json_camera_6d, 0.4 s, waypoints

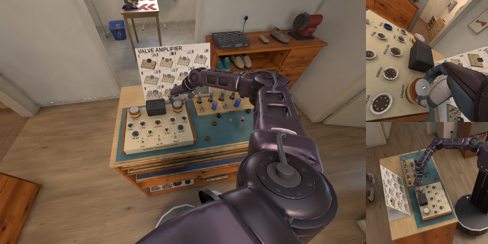R -29 -99 716, 0 61 80, -94 -28 21, 38, tips 13 13 104, 20 65 105, 5 64 105, -9 36 48, -18 35 44. Base. Head -35 53. Camera 614, 0 -61 -80
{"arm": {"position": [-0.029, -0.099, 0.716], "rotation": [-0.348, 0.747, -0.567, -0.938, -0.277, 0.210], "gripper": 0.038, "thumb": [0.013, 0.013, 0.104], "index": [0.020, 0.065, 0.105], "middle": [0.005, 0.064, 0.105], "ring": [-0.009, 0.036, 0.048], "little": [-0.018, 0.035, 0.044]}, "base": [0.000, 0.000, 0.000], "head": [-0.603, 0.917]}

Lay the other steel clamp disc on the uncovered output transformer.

{"arm": {"position": [-0.030, -0.099, 0.716], "rotation": [-0.348, 0.747, -0.567, -0.938, -0.277, 0.211], "gripper": 0.038, "thumb": [0.013, 0.012, 0.104], "index": [0.020, 0.065, 0.105], "middle": [0.005, 0.064, 0.105], "ring": [-0.009, 0.035, 0.048], "little": [-0.018, 0.035, 0.044]}, "base": [0.000, 0.000, 0.000], "head": [-0.603, 0.917]}
